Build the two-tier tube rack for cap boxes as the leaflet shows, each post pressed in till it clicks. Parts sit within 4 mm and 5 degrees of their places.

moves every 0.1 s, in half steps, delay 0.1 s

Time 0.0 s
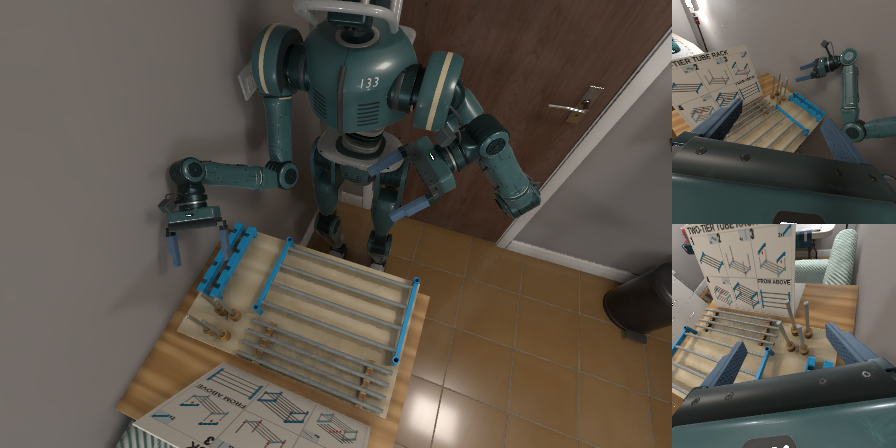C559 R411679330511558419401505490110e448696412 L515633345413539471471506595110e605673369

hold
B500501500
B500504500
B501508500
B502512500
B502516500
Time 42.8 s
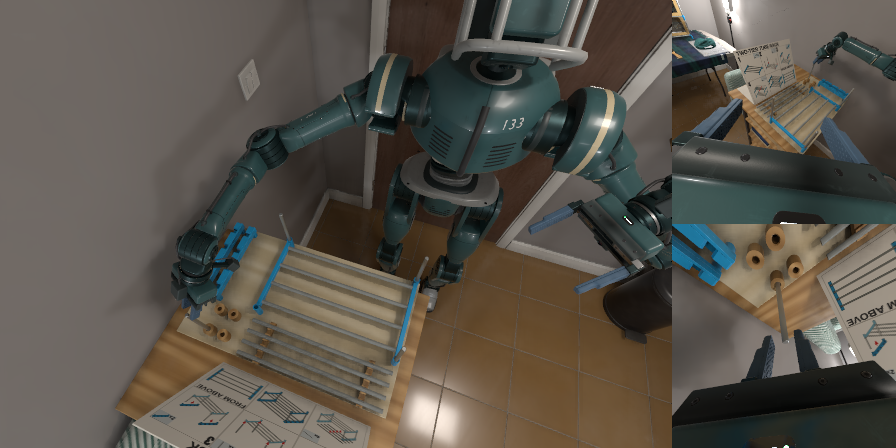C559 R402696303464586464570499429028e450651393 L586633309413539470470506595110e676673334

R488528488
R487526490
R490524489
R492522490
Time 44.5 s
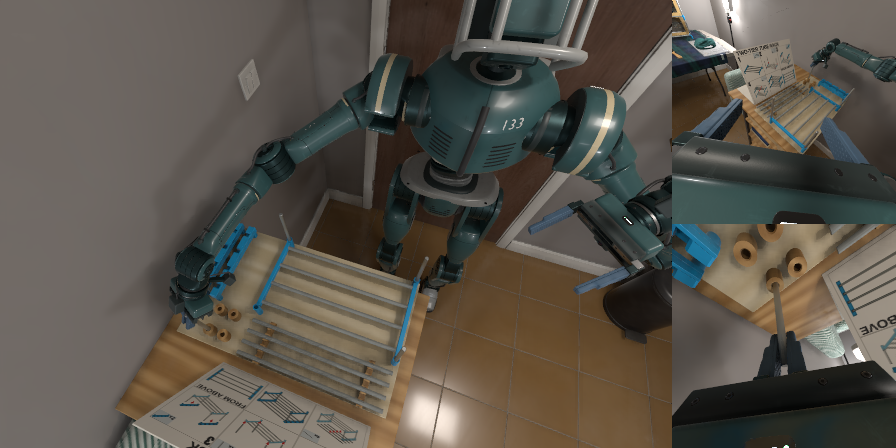C559 R398703300464586464569499428009e454653386 L586633309413539470470506595110e676673334

R502452501e490474507
R500442500
R503434503
R528442511500496500500
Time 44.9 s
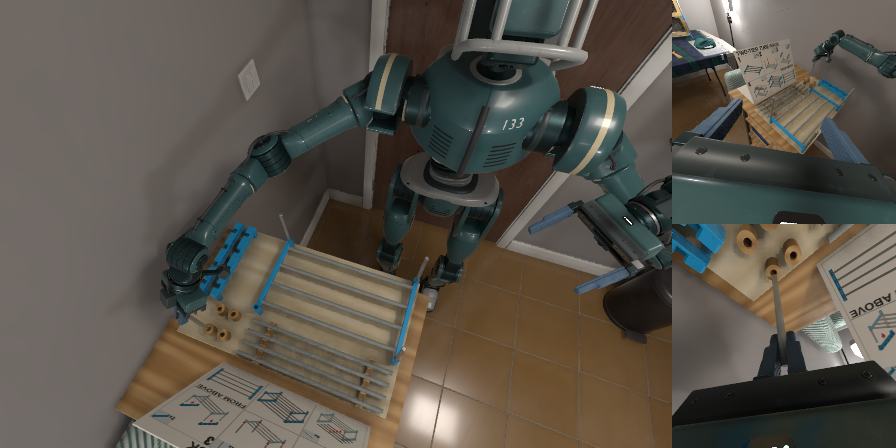C559 R398690300464586464569499428009e451646388 L586633309413539470470506595110e676673334

R554458521502494501500
R576478531500494500500
R591496537501492498500
R595502537501492498500
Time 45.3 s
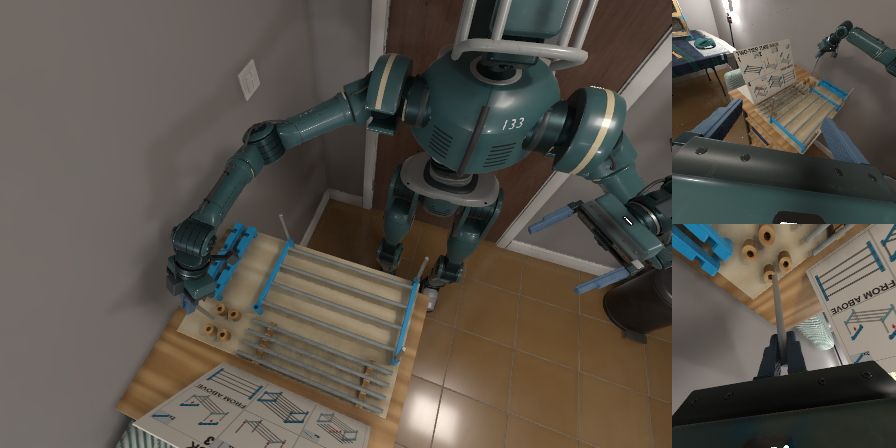C559 R409682304464586462572499430009e448646397 L586633309413539470470506595110e676673334

R592504535501492498500
R573512529501492498500
R551520519
R526526510
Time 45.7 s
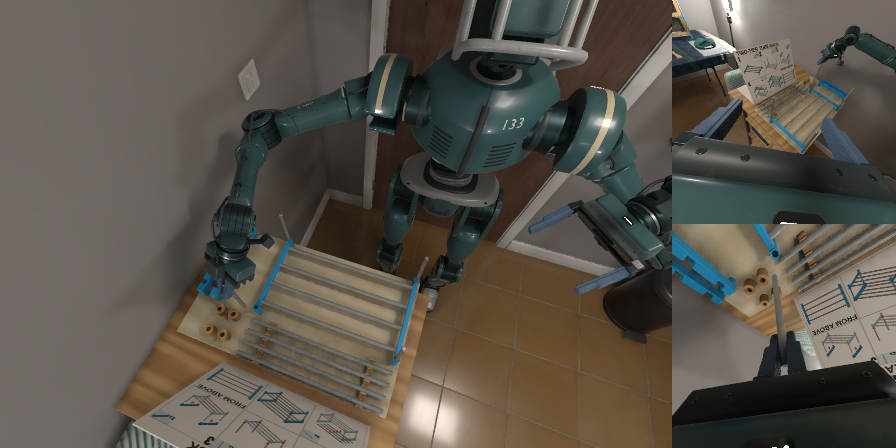C559 R428683311467586460576499435009e445647408 L586633309413539470470506595110e676673334

R508528502
R501518498
hold
R502502501
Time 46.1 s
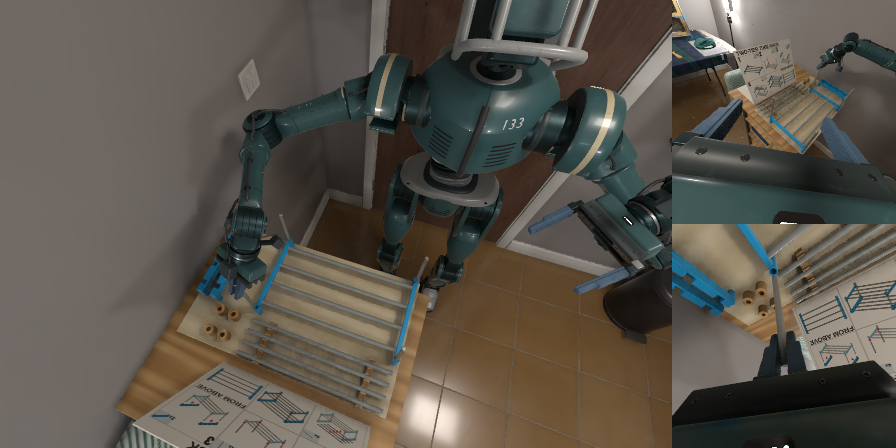C559 R431688312468586461576499435009e446649409 L586633309413539470470506595110e676673334

hold
hold
R500504500
R499508502
